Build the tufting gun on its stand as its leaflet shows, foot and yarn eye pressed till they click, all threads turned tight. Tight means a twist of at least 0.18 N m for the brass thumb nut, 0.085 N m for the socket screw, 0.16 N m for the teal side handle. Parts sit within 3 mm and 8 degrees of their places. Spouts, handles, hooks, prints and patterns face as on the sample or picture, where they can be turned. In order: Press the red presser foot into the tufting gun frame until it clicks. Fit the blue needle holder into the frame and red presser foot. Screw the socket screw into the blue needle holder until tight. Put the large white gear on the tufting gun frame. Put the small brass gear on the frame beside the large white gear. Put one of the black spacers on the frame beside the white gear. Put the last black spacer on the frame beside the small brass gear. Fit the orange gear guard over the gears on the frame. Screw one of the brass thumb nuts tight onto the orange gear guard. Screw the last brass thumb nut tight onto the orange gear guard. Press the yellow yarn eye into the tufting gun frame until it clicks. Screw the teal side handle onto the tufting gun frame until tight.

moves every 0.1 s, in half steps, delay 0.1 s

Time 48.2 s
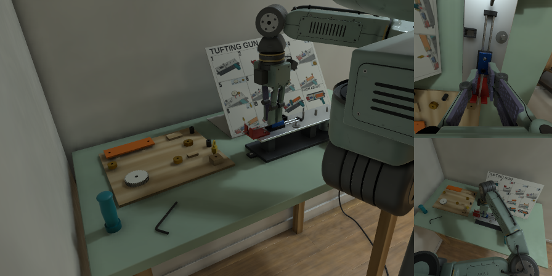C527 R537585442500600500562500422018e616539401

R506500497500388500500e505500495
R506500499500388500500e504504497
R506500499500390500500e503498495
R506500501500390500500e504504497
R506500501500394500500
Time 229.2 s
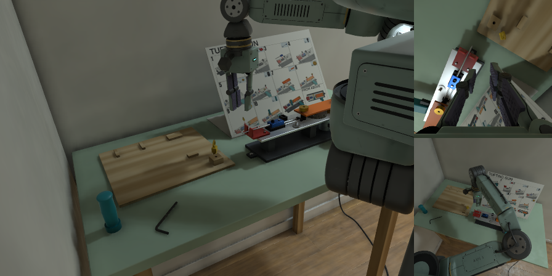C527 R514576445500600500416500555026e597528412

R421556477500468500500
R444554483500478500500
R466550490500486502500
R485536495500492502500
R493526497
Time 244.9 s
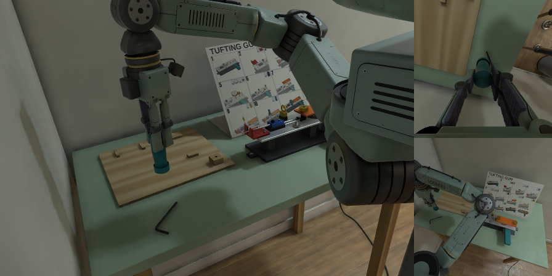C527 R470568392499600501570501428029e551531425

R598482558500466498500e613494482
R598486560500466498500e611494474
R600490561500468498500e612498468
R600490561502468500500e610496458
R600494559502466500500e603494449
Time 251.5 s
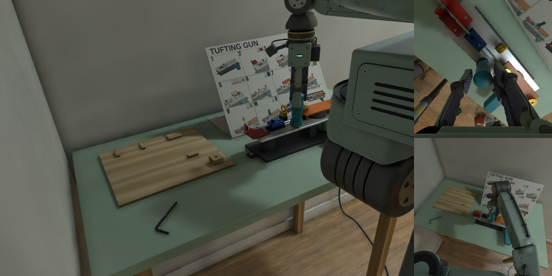C527 R555574444500600500532500595039e623525386

R500500500
hold
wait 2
R500500500500476500500
R500500500500450500500
R500500500500420500500
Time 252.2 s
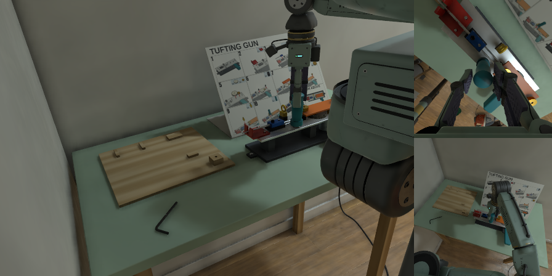C527 R555574444500600500527500596039e623526386

R500500500500400500500e505538517
R500500500500392500500
R500500500500390500500e499510506
R500500500500388500500e498502502
R500500500500386500500e499490496
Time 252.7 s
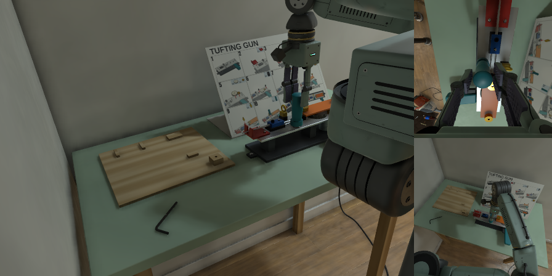C527 R555574444499600500444500583039e624534390

R500500500500386500500e498502502
R500500500502390500500e499494496
R500500500500386500500e500504502
R500500500500388498500e500500502
R500500502500386500500e500504502
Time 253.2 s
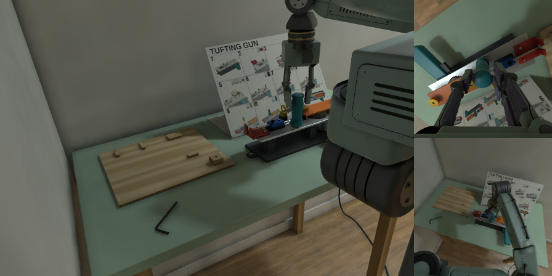C527 R555574444500600500400500496039e624533389

R500500500500388500500e500496498
R500500500500386500500e500500500
R500500500502388500500e500496498
R500500500500388500500e500500500
R500500500500390500500e500496498
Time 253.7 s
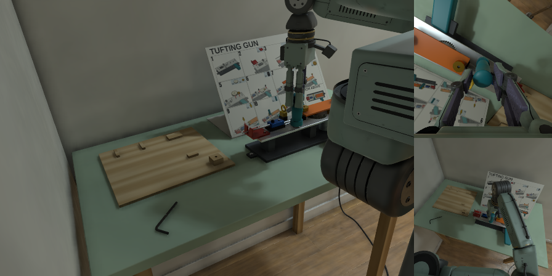C527 R555574444500600500452500412039e624534389

R498500500500388500500e500500500
R500500500500386500500e501508504
R500500500500386500500e500504502
R500500500500388500500e500500500
R500500500502388500500e499494496
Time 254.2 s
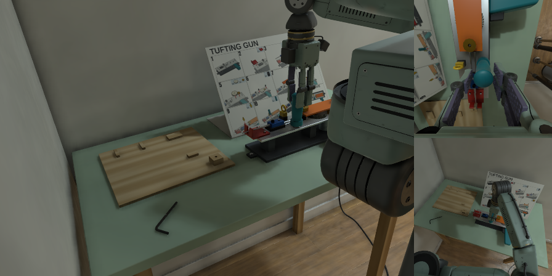C527 R555574444500600500550500413039e624534390

R500500500502388500500e500500500
R500500500500386500500e500496498
R500500500500388500500e500500500
R500500500500388500500e500496498
R500500500500392500500e501508504
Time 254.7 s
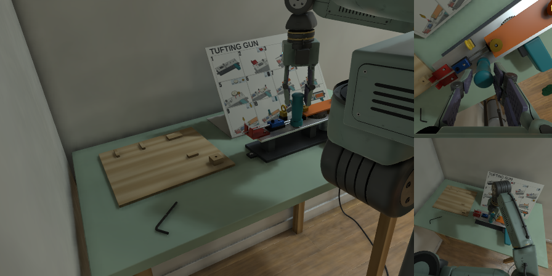C527 R555574444500600500600500497039e624533389

R500500500500410500500
R500500500500436500461e502524510
R500500500500462500500
R500500500500480500500
R500500500500492500500
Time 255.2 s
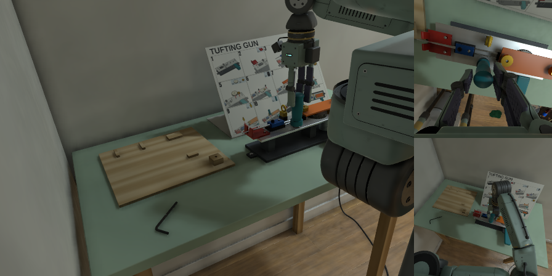C527 R555574444500600500578500563036e624537391

hold
hold
hold
hold
R500500498500524500500
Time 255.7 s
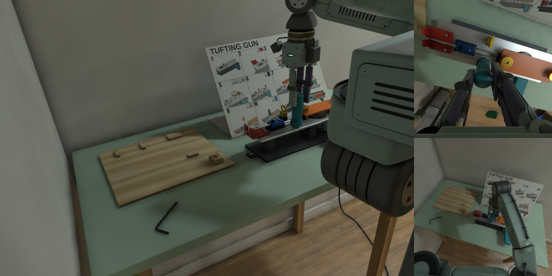C527 R555574444500600500575500566029e624538391

R500500498500552500500e500478490
R500500500500580500500e499464484
R500502500500600500500
R500502498500610500500e495458481
R498502498500614500500e492450477
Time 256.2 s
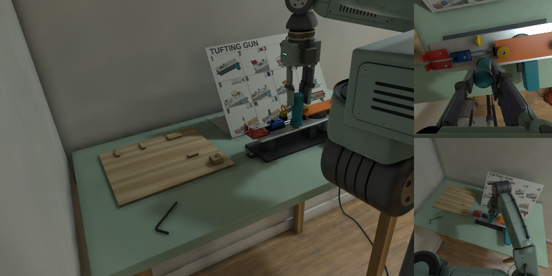C527 R555574444500600500598500519029e624532389

R498502498500612500500e494470487
R498502500500612500500
R498502500500612500500e500498500
R498502500500612500500e500500502
R498502500500614502500e500504502
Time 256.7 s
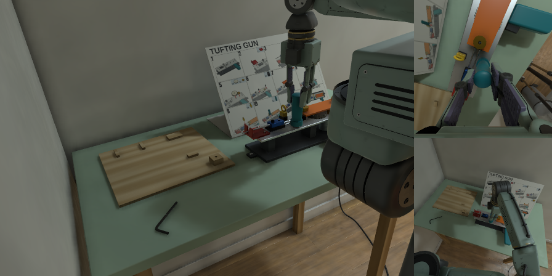C527 R555574444500600500567500426029e623525386

R498502500500612502500e500498498
R498502500500614502500e501508504
R498502500500614502500
R498502500500614502500e500504502
R498502500500612500500e500504502
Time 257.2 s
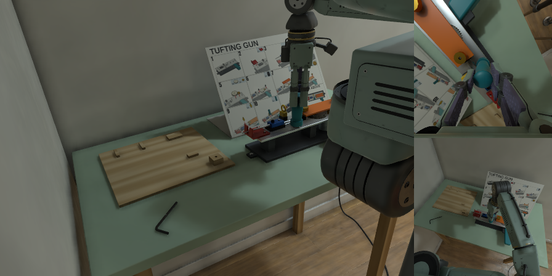C527 R555574444500600500470500404029e623525385

R498502500500614502500e501510506
R498502500500614502500e500500500
R498502502500612500500e500502502
R498502502500612502500
R498502502500612502500e500502500
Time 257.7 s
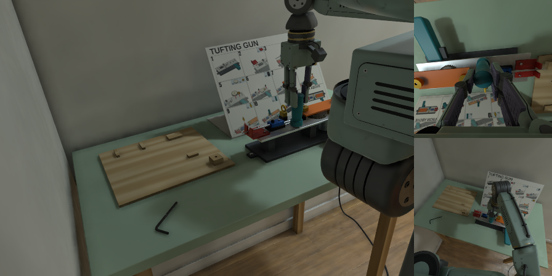C527 R555574444500600500403500476029e623525386

R498502502500612500500e503510504
R498502502500614502500e502506502
R500502500500616502500e502502500
R500502500500612500500e502500498
R500502500500614500500e502508502
